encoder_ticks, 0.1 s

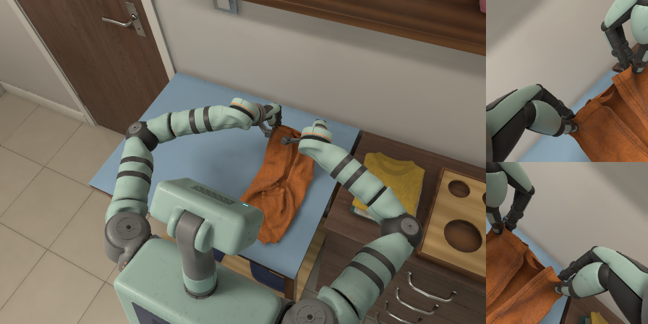R joints 91 43 -58 96 75 -94 100, 631 -34 159, 14 14 -98, 99 3 14, 0, tips 13 32 105, 20 42 106, 2 38 106. L joints 89 53 -58 98 78 -82 87, 639 91 158, 12 -15 -98, -98 11 -14, 0, tips 10 -33 105, 17 -42 105, 3 -42 105. Torso joints 161. Base. Camera -49 -249 1125, 45 32 -83, 46 -89 -10
3079,2532,1393,3141,2901,982,3182,0,13,32,105,20,42,106,2,38,106,3059,2649,1384,3167,2930,1111,3039,0,10,-33,105,17,-42,105,3,-42,105,161,0,0,2048

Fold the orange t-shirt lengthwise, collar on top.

3083,2545,1393,3185,2908,955,3219,0,15,55,95,16,27,99,4,32,102,3061,2670,1389,3211,2939,1095,3066,0,15,-56,95,16,-26,98,4,-35,101,161,0,0,2048
